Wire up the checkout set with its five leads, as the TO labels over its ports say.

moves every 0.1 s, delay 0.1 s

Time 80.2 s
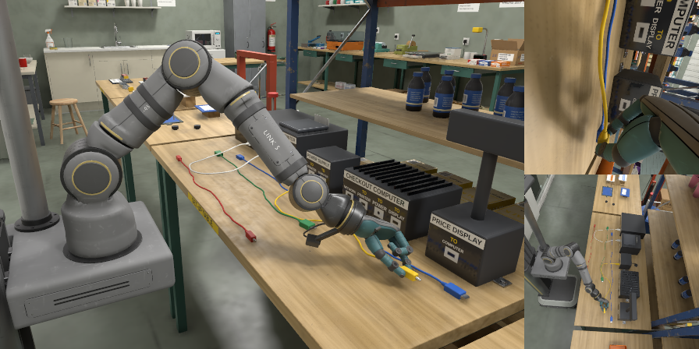C519 R566597409550561439578497562003t512526605i514547606m505537555e468515442

R487472529500470500500
R485479534500467500500t502512496i501489496m500501498
R484486537500465500500t503514495i502488495
R484492537500465500500t503516495i503486495
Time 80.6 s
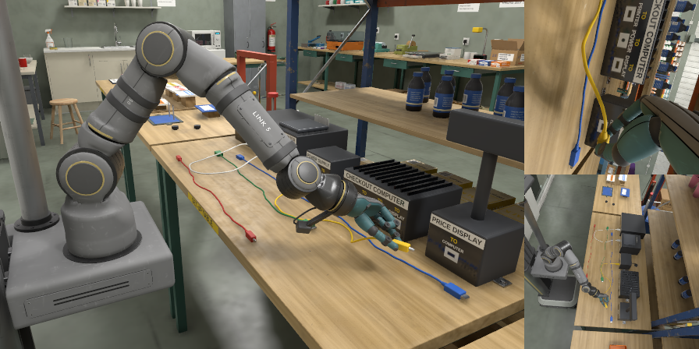C519 R563589419567561458555497583003t513527604i513547606m505538553e462508433

R484496537501464501500t503517494i503484493
R485499537501465501500t503519493i503482492
R485500536501464501500i502480491
R485501536500465501500
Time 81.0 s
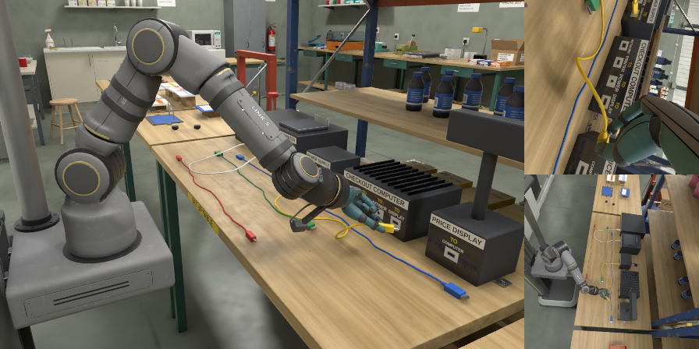C519 R558588431578561485522497598003t513527604i514547606m505538552e461508430

R486502537500465500500i504481492
R488502538500465500500
R491504539500466500500t502514496i502487495
R494507539500467500500t502509498i502491497
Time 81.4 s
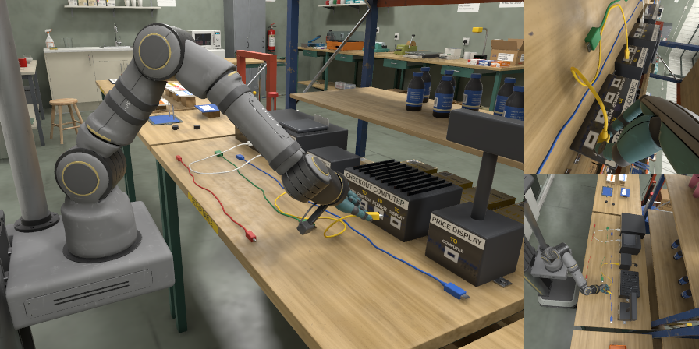C519 R555588443578561513485497599003t513527604i513547606m505538552e465510430

R499511537500470500500
R505515533500474500500
R510518527500480500500t501510497
R513519520501485500500
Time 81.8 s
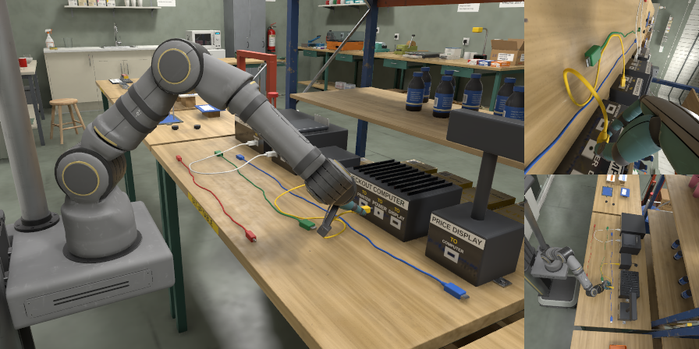C519 R555592454571561535458497591004t513526605i514547606m505538552e472517431

R513517513501491500500t501511496
R512514508t502510497
R509509505
R505505503
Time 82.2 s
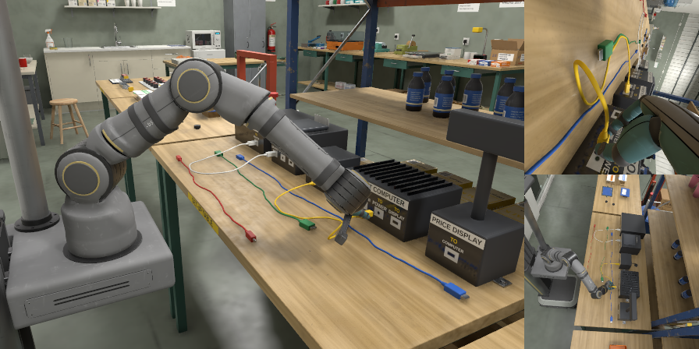C519 R558597458568561541451497587004t513526605i514547606m505538552e477524431

hold
hold
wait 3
R501499501
R502500502500500499500
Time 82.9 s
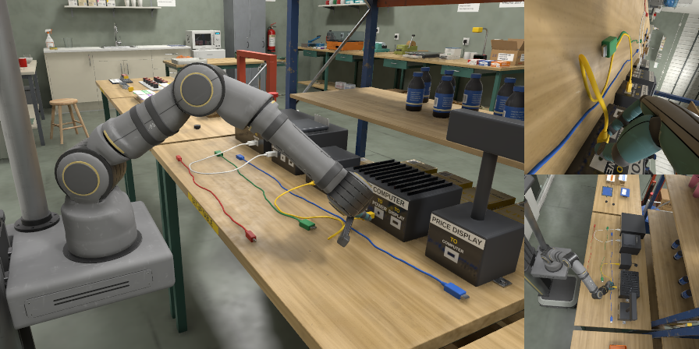C519 R559598458568561541451497587004t513526605i514547606m505538552e478525431

R503500502
R503500502
R504500502
R504500502
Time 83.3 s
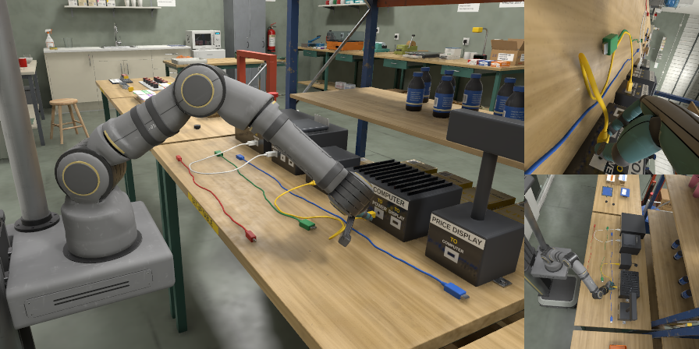C519 R560598459568560541451497587004t513526605i514547606m505538552e478525431

R505500502
R505500502
R505499502
R505499502
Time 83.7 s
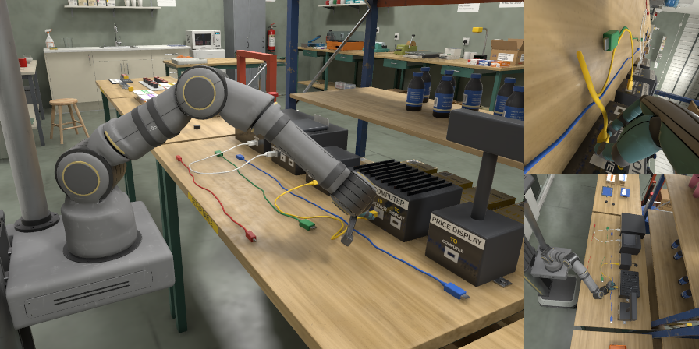C519 R561598459568560541450497587004t514526605i514547606m505538552e479526431

R505500503t501512497i501489496
R506500503t501514496i501487495
Rt501515495i502486494
Rt501517494i503484493
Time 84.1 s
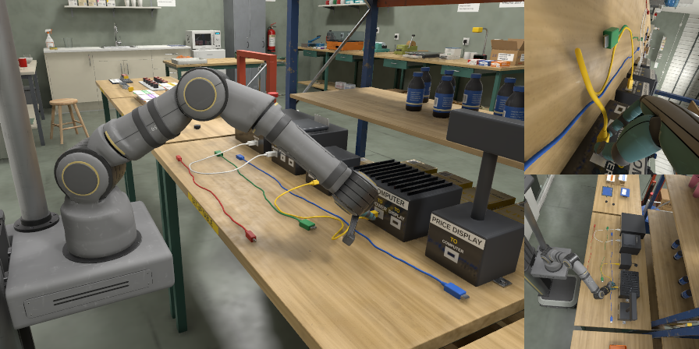C519 R562598460568560541451497587003t515527605i513547606m505538552e479527431

Rt500519493i503482492
Ri502481492
Ri500481491
Rt500519493
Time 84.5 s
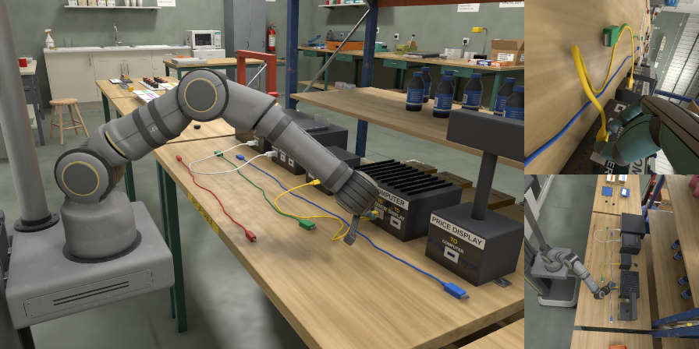C519 R562597460568560541451497587003t515527604i515547606m505538552e479527431

hold
Rt501520492i502480491
R504500502t502526488i504474486
R505500503t502527487i504473485
R507500504
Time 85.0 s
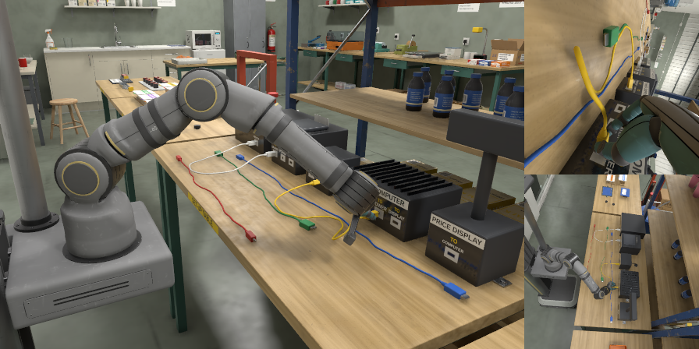C519 R562597460568560541451497587002t515528604i514547606m505538552e479527431

R508500504
R510500505
R511500505
hold
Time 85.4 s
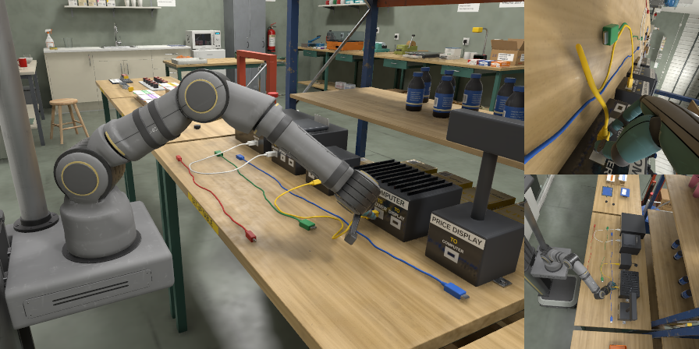C519 R563597460568561541450497587002t516529604i514547606m505538552e480528432

R509501504t499525489
hold
hold
hold
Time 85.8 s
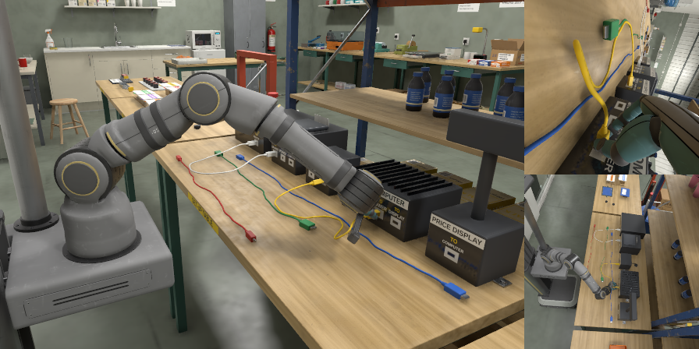C519 R564597461568560541450497587001t518529604i514548606m505538552e480529432

R503500501t499517494i504481492
R500500500t500504499i501495499
Rt500499500i500501500
Rt500499500i500501500
Rt500498500i500502500
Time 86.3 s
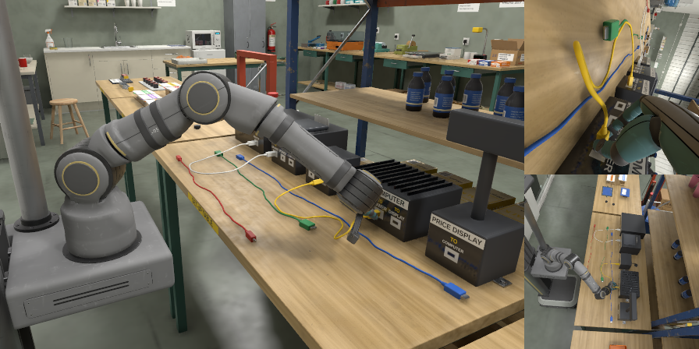C519 R564597461568560541450497587004t518527604i513549606m505538552e480528432

Rt500498500
R500499500t499493500i500508499m500500502
Rt497490500i500511499m500497504
Rt496493500i499509499m500500505
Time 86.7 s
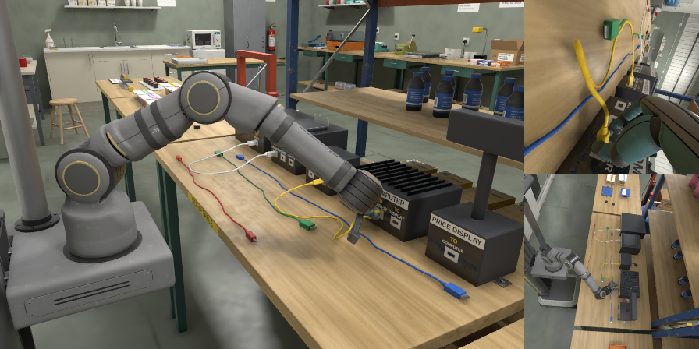C519 R564597461568560541451497587010t517523604i513553606m505538553e480528432

Rt496497500m500499506
R497497499t497498500i499503500m500500505
R491491495t498495500i500506500m500500505
R485483490500502500500m500500502
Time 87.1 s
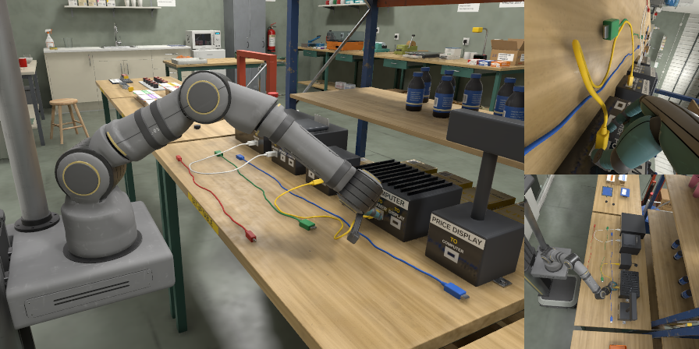C519 R564597461569560541451497587019t513517604i512561605m505536560e480527432

R480477482500508500500m500500502
R482474474500515500500m500500501
R490476465500523501500
R500481460500528501500
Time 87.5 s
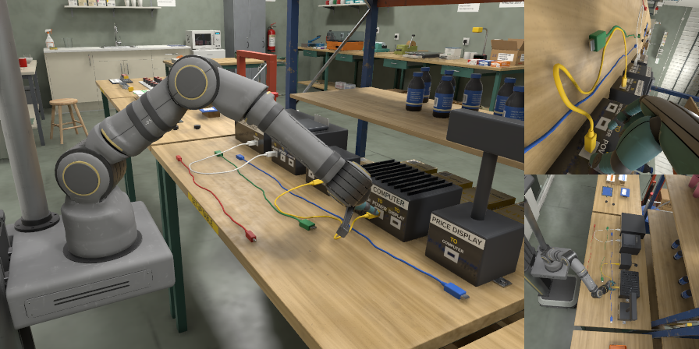C519 R559590455572560535458497591025t512513604i513566605m505536562e472517431

R510488458500532501500
R516493459500533501500
R520497461500534501500
R522499463500535501500
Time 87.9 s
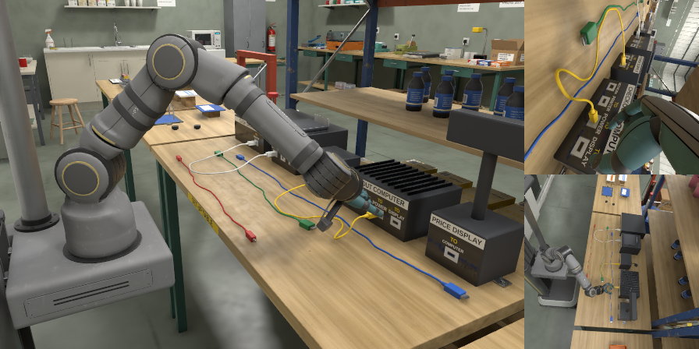C519 R561587442579561511489497599026t512513604i513566605m505536562e467512430

R523500465499535500500
R524501466499535500500
R524503466499535500500
R525504466500535500500
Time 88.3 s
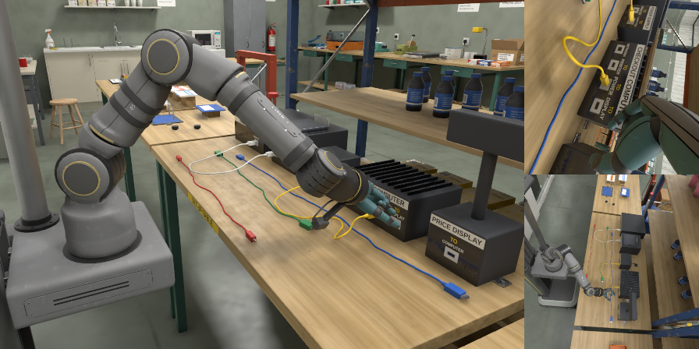C519 R568586431577561482525497597026t512513604i513566605m505536562e466511431

R525505465500535500500
R525506465500534500500
R525507466500532500500
R524509467500530501500
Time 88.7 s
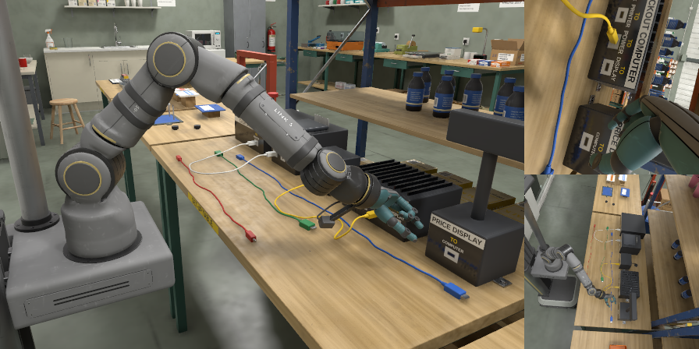C519 R576588419566561456558497582026t512513604i513566605m505536562e469514434

R523510470500526500500
R521509473500522500500
R518508477500517500500
R515507481500513500500
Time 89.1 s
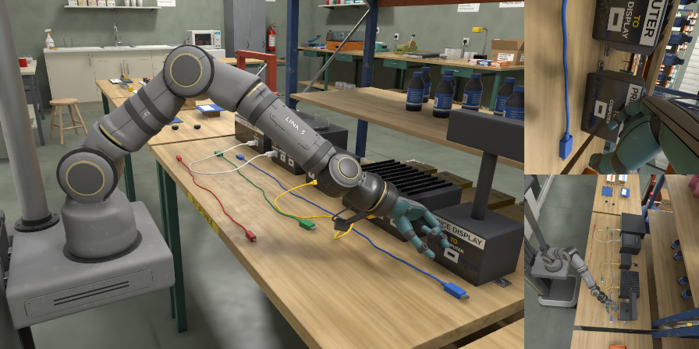C519 R582591409551562440578497563026t512513604i513566605m505536562e475521438

R512506485500510500500
R509504489499507499500
hold
R502501497
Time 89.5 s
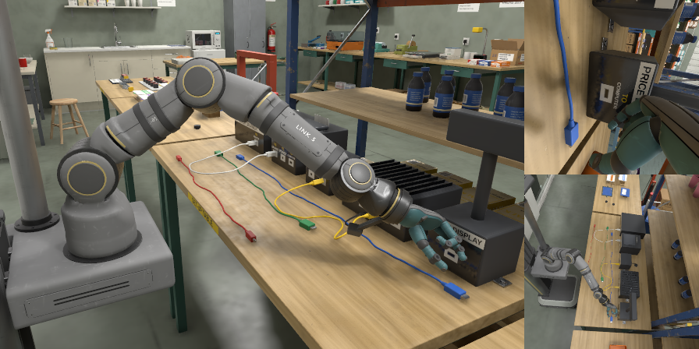C519 R585593404544562435584497554026t512513604i513566605m505536562e478526440

hold
R500500499500500500500
hold
hold
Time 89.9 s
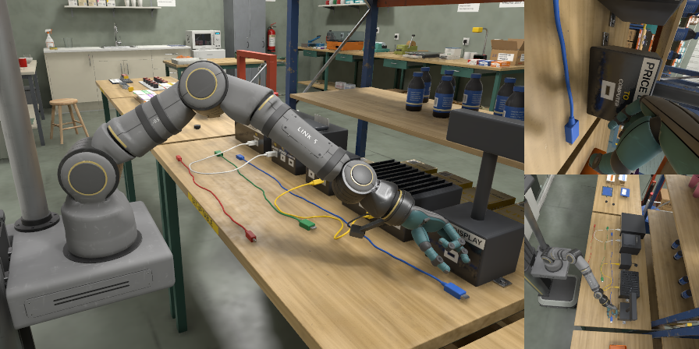C519 R586593404544561434584497554026t512513604i513566605m505536562e478526440

hold
R500507500t500504500i500496500
R500515500t500505500i500495500
R500523500i500495500
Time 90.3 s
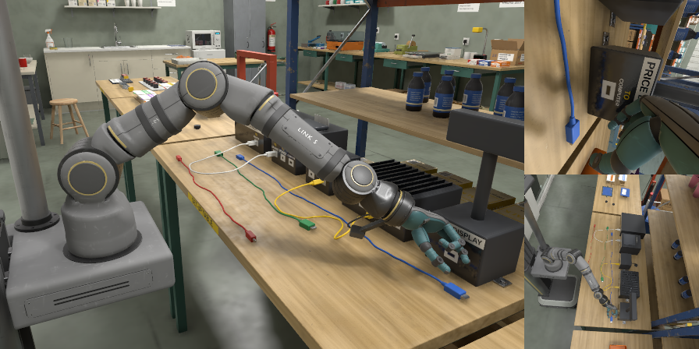C519 R586594404544561434584497554022t512515604i513563605m505536562e479527441

R500527500t500504500i500495500
R500525500t500503500i500495500
R500522500t500503500i500495500
R500516500t500503500i500495500
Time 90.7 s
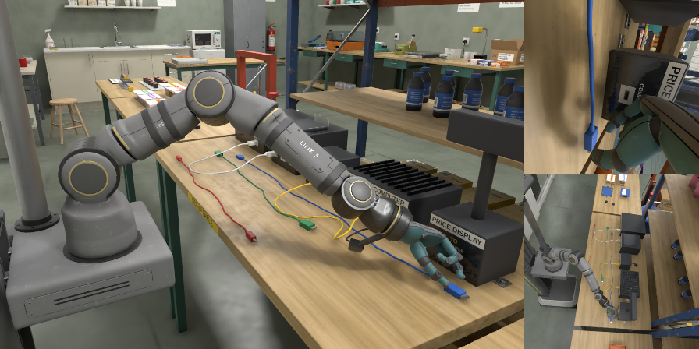C519 R586602404544561434584497554015t513519604i513558605m505536562e481532443

R500511500t500503500i500495500
R500506500501500500500t500504500i500495500
Ri500495500
R500501500t500504500i501495500
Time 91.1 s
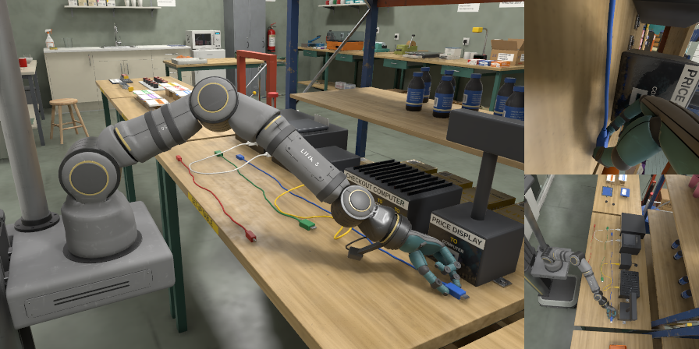C519 R586605404544562435584497554009t513523604i513553605m505536562e482534443

Rt500504500i501494500
Rt501503500i501496499
Rt501510497i501489496m500500498
Rt502516495i503484493m500500497
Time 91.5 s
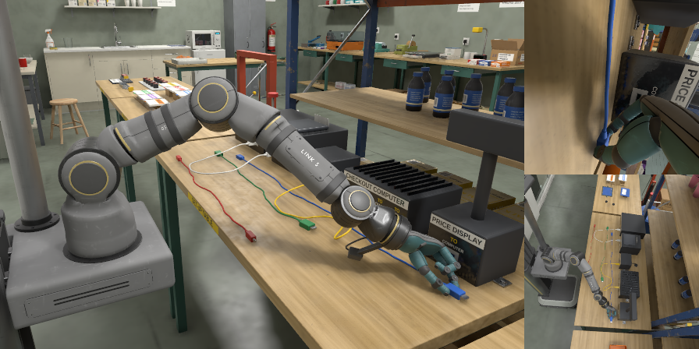C519 R586605404544562435584497554007t512524605i513550606m505536562e482534443

Rt501510497i501491496
R500498500m500500497
R496490498500499500500m500500497
R491479497500497500500t502509497
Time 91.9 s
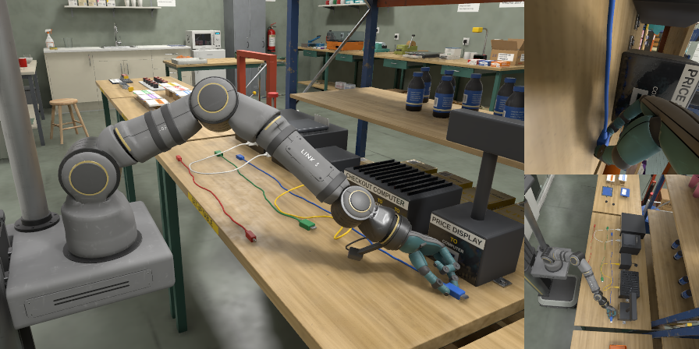C519 R586605404544562435584497554007t512524604i513550605m505537558e482533443

R483466498500491500500
R475459504500484500500m500500497
R468460518500476500500
R463466532500470500500t501512497i502489497
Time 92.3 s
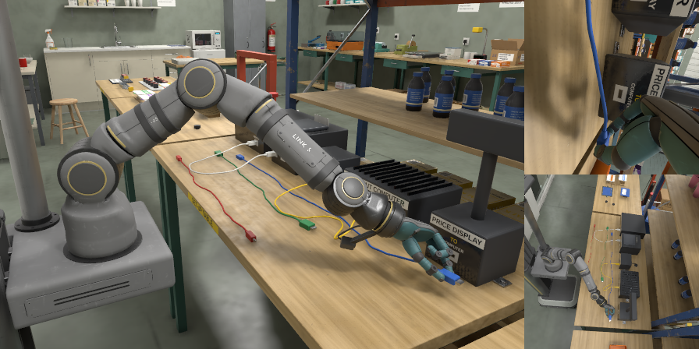C519 R580594404552562441577497564007t513524604i513550605m506537555e475521437

R463476544500466500500t501514496i502487495m500500498e467464483
R464486549500464500500t502516495i503485494m500501498
R467493551500463501500t502518494i503482493
R469497550500463501500t502520493i503481492
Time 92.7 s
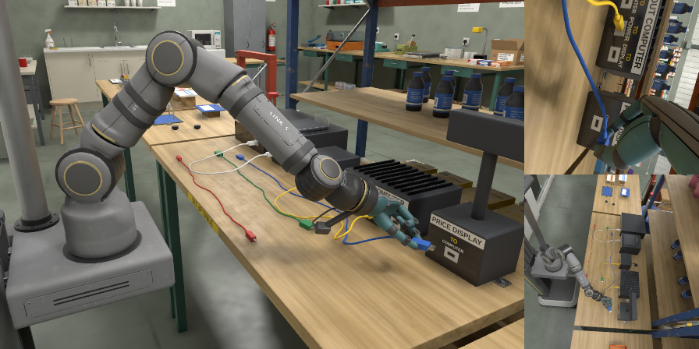C519 R570588418569561462550497586007t513524604i514549605m506538553e466511432

R470499550500462501500t502521492i503480491
R470500548500463501500i503480491
R471500549501462501500t504521492
R472500549501463501500
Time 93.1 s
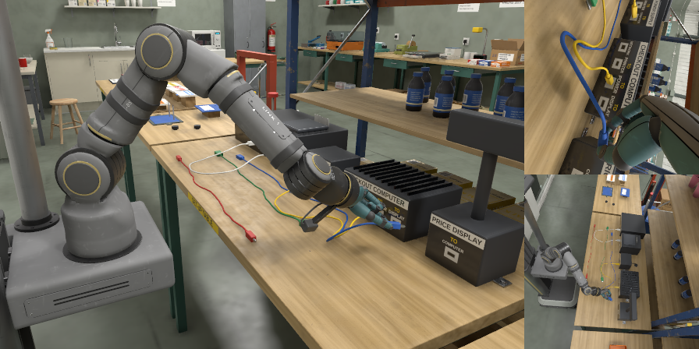C519 R561588434578561490514497599006t510525603i515549605m506538553e464509431

R472500550501463501500t507520493
R473501551500463501500
R474503553500464500500
R478506554500465500500
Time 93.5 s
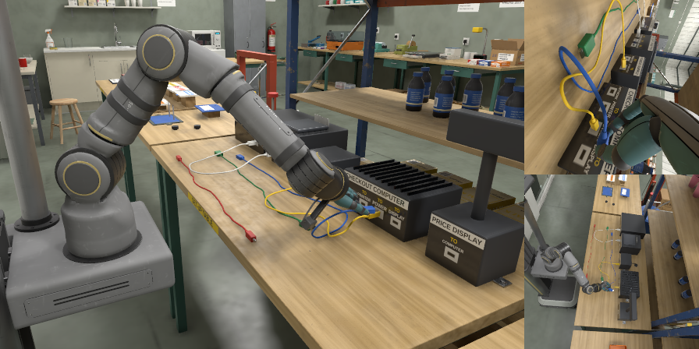C519 R553588450576562520477497597006t513525604i514549605m506538553e465510432

R486512552500469500500t503518494i502483493
R495516547500474500500t502512497i501490496
R505521537500481500500t502509498i501492498
R511521527501486500500i501492497
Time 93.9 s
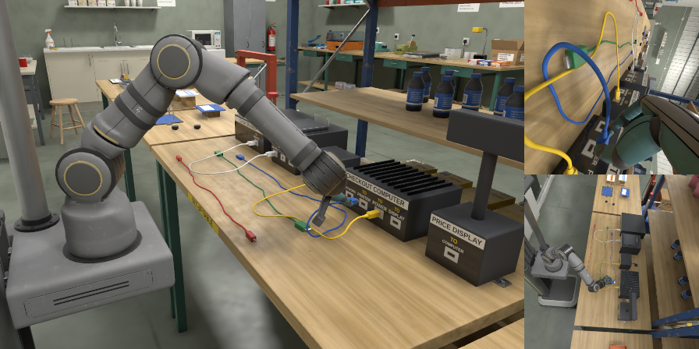C519 R549592465567562541449497586007t514524604i513550605m506538553e470515435

R513519516t501510497
R511514509
R507509504500499500500
R504504502
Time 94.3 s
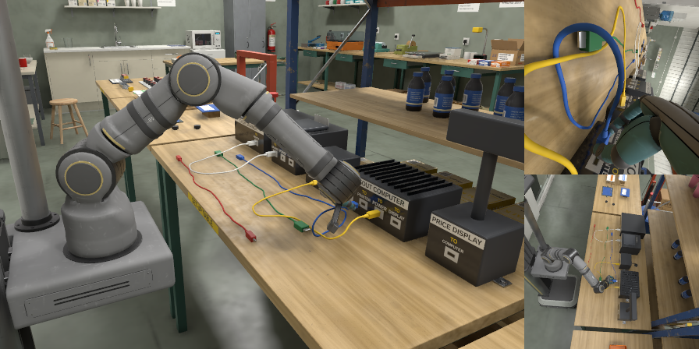C519 R552597470564561547443497582007t515524604i513550605m506538553e476522436

hold
hold
Rt499509498
hold
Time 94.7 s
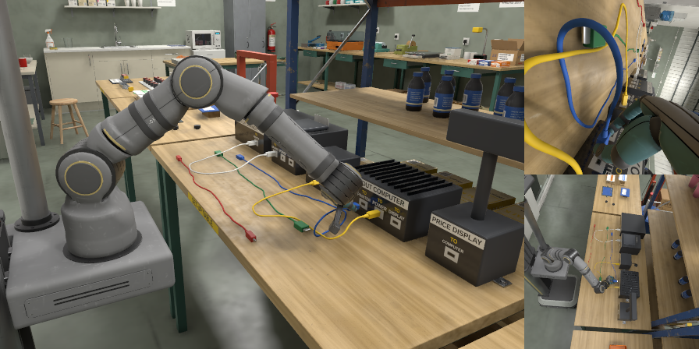C519 R553597470564562546443497582007t514524604i513550605m506538553e476522436

hold
R501500499498498497500
R503501499497497493500
R503501500496496492500
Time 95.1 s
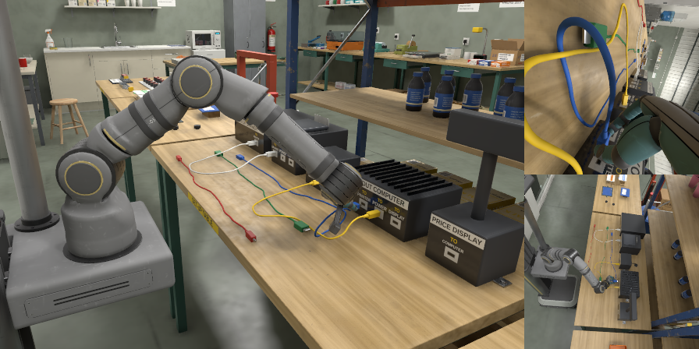C519 R553597470565561546442499582007t513524604i513550605m506538553e476522436

R503501500497497492500
R503500501
R503500501
R504500502499500499500
